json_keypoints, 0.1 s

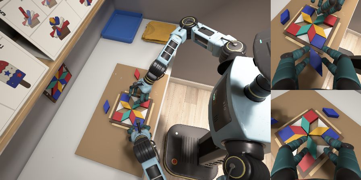R 484 -64 936, 44 42 -79, 69 -73 0, 42, tips 19 -29 131, 19 29 131, -19 29 131, -19 -29 131. L 429 112 945, 22 -54 -81, -93 -37 0, 29, tips 19 22 131, 19 -22 131, -19 -24 131, -19 24 132. Base. Camera 369 333 1743, 13 -48 -87, -98 -20 -4
{"right": {"points": [431.0, -114.5, 1031.6, 462.8, -41.8, 936.4, 505.3, -86.7, 936.4], "thumb": [18.6, -29.1, 131.2], "index": [18.6, 29.0, 131.3], "middle": [-18.6, 29.4, 131.2], "ring": [-18.6, -29.4, 131.2]}, "left": {"points": [403.2, 177.2, 1042.5, 406.7, 103.3, 944.9, 451.9, 121.5, 944.9], "thumb": [18.6, 22.5, 130.8], "index": [18.6, -22.4, 130.8], "middle": [-18.6, -24.0, 131.3], "ring": [-18.6, 24.2, 131.6]}, "base": [0.0, 0.0, 0.000]}

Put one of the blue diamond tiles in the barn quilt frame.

{"right": {"points": [450.3, -180.9, 1037.0, 468.3, -100.2, 944.6, 519.4, -135.9, 944.4], "thumb": [18.6, -28.8, 131.1], "index": [18.6, 28.9, 131.2], "middle": [-18.6, 28.7, 131.1], "ring": [-18.6, -28.7, 131.0]}, "left": {"points": [395.5, 128.5, 1048.0, 419.8, 58.2, 950.7, 458.5, 89.1, 950.7], "thumb": [18.6, 22.8, 131.2], "index": [18.6, -23.3, 131.5], "middle": [-18.6, -22.0, 130.7], "ring": [-18.6, 21.8, 131.0]}}
